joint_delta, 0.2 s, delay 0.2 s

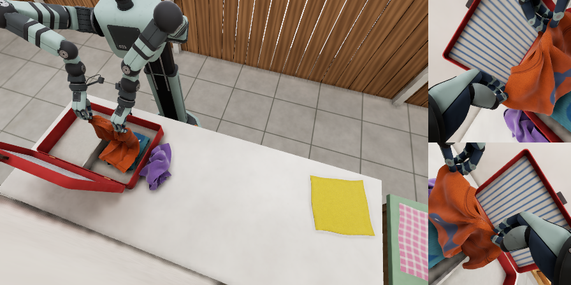R joints 127 28 58 133 61 26 4, 453 -110 275, 8 2 -100, 99 9 8, 0, tips 14 36 102, 19 49 105, 3 48 105, -10 43 102. L joints 137 15 38 123 27 19 -16, 485 55 275, 7 -4 -100, -92 38 -8, 0, tips 14 -37 102, 18 -50 105, 4 -48 104, -11 -44 102. Torso joints 832. Base. Camera 933 532 1082, -48 -9 -87, -17 99 0

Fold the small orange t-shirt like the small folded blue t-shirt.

R562525519485502468469499t500515493i498488495m501493497r500500500 L561520514490503471495500t501487494i499513495m500505498r500500500 B500500500
